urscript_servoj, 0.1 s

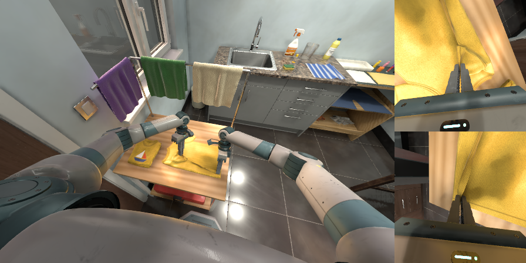R joints 52 13 -85 74 80 -89 -30, 457 -32 823, -47 0 -88, 88 1 -47, 5. L joints 44 30 -66 76 67 -96 -73, 521 233 824, -38 1 -93, -85 40 35, 5. Torso joints 901. Base. Head 14 52. Camera 130 19 1619, 59 15 -79, 24 -97 0
servoj([0.9022, 0.2348, -1.4885, 1.2864, 1.3880, -1.5579, -0.5314]) # right
rq_move(245) # right
servoj([0.7739, 0.5195, -1.1484, 1.3244, 1.1665, -1.6751, -1.2802]) # left
rq_move(245) # left
set_torso([0.901])
set_base([0.000, 0.000, 0.0000])
set_head([0.2460, 0.9072])

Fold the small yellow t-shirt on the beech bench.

servoj([0.9052, 0.2499, -1.4981, 1.3405, 1.3437, -1.5361, -0.4878]) # right
rq_move(225) # right
servoj([0.7618, 0.5387, -1.1435, 1.3765, 1.1354, -1.6451, -1.2368]) # left
rq_move(225) # left
set_base([0.000, 0.000, 0.0003])
set_head([0.2486, 0.9068])
